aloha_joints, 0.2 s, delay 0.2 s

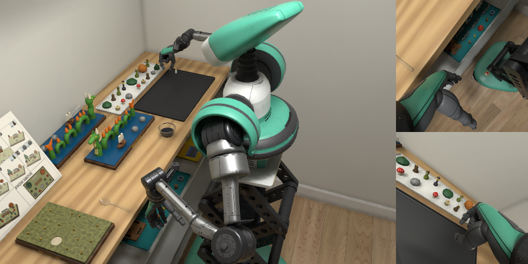R joints 51 74 -49 73 82 -45 -2, 561 -539 89, 6 1 -100, 100 -5 6, 13, tips 15 27 124, 15 66 125, 6 43 74, -10 40 66, -22 39 60. L joints -34 45 9 140 45 -94 13, 180 268 -28, -61 10 -79, -74 26 61, 96, tips 15 12 123, 21 -106 124, 4 -106 125, -13 -107 122, -28 -104 102. Torso joints 291. Base. Camera -190 1032 1035, 27 -74 -62, -94 -35 1
[-0.599, 0.779, 0.151, 2.444, 0.783, -1.649, 0.225, 1.00, 0.015, 0.012, 0.123, 0.021, -0.106, 0.124, 0.004, -0.106, 0.125, -0.013, -0.107, 0.122, -0.028, -0.104, 0.102, 0.886, 1.289, -0.848, 1.278, 1.427, -0.790, -0.034, 0.13, 0.015, 0.027, 0.124, 0.015, 0.066, 0.125, 0.006, 0.043, 0.074, -0.010, 0.040, 0.066, -0.022, 0.039, 0.060, 0.291, 0.000, 0.000, 0.000]

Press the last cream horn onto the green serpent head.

[-0.599, 0.779, 0.152, 2.444, 0.784, -1.649, 0.225, 1.00, 0.015, 0.012, 0.123, 0.021, -0.106, 0.124, 0.004, -0.106, 0.125, -0.013, -0.107, 0.122, -0.028, -0.104, 0.102, 0.926, 1.161, -0.821, 0.908, 1.402, -0.763, -0.126, 0.14, 0.015, 0.027, 0.124, 0.015, 0.067, 0.125, 0.006, 0.043, 0.073, -0.010, 0.040, 0.066, -0.022, 0.040, 0.059, 0.291, 0.000, 0.000, 0.000]
